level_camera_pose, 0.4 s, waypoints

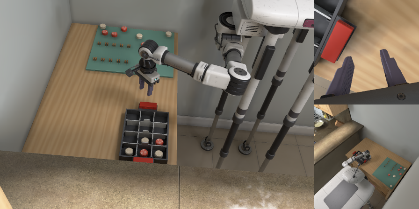R 31 1051 1050, 0 100 0, -67 0 74, 42. Base. Camera 1140, 6 74 68, 100 -8 0
R508763513500600500433500574042 B500500500

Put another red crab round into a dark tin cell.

R507764551500600500433499574042
